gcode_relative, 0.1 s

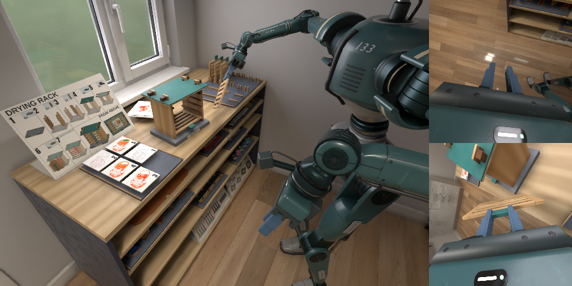R 453 -408 220, 50 49 -72, 14 -86 -49, 31. L 404 398 228, 42 0 -91, -46 -87 -21, 24. Base. Camera 508 687 654, 1 -80 -60, -100 1 -2

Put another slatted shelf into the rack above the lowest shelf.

T1 G91 G1 X2.4 Y19.6 Z-0.8 A3.1 B-3.7 C2.4 S0.0
